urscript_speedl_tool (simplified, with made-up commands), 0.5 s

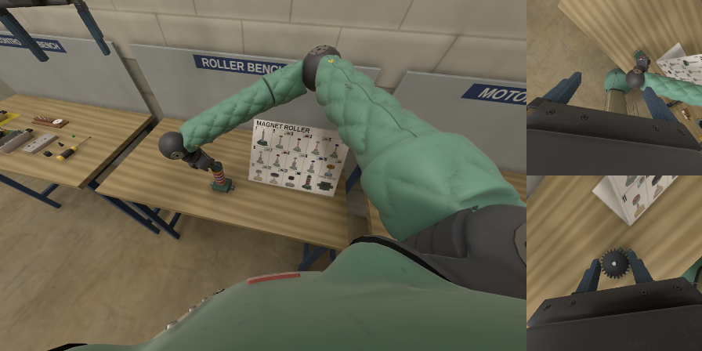R -198 566 482, 39 85 36, 68 0 -74, 50. L -412 145 444, 0 100 0, 95 0 31, 110. Base. Head -18 53. Camera 734, 0 80 60, 100 -1 0

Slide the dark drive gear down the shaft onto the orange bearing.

right: speedl(in_tool([-0.002, 0.000, 0.001, 0.00, 0.00, 0.00]), a=5)
right: rq_move(102)
left: speedl(in_tool([0.000, 0.000, 0.000, 0.00, 0.00, 0.00]), a=5)
left: rq_move(0)
set_base([0.000, 0.000, 0.000])
set_head([0.00, 0.00])
